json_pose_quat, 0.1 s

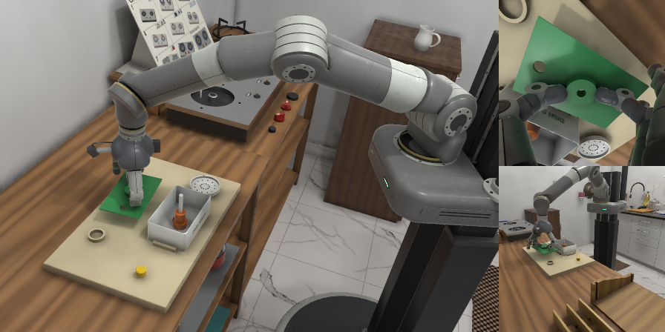R 738 -50 78, 1 -3 -100, 25 -97 4, 34, tips 0 -31 158, 30 97 175, 0 27 160, -30 97 176. Camera 588 956 893, -11 -81 -57, -99 5 12
{"arm": {"position": [0.738, -0.050, 0.078], "rotation": [0.018, 0.992, 0.126, 0.003], "gripper": 0.034, "thumb": [0.000, -0.031, 0.158], "index": [0.030, 0.097, 0.175], "middle": [0.000, 0.027, 0.160], "ring": [-0.030, 0.097, 0.176]}}

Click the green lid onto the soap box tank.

{"arm": {"position": [0.737, -0.050, 0.097], "rotation": [0.016, 0.981, 0.195, 0.003], "gripper": 0.019, "thumb": [0.000, -0.022, 0.155], "index": [0.030, 0.095, 0.176], "middle": [0.000, 0.013, 0.155], "ring": [-0.030, 0.095, 0.176]}}
